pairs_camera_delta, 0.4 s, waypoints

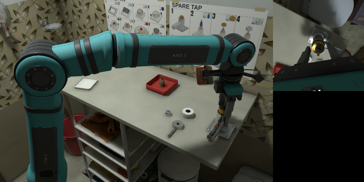R 315 61 805, 7 82 57, 1 57 -82, 55. Camera 629, -7 -82 -56

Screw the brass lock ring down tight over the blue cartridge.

position x=+0 y=+0 z=+0 rotation rx=-0.1 ry=+0.0 rz=+0.2 grip=-40
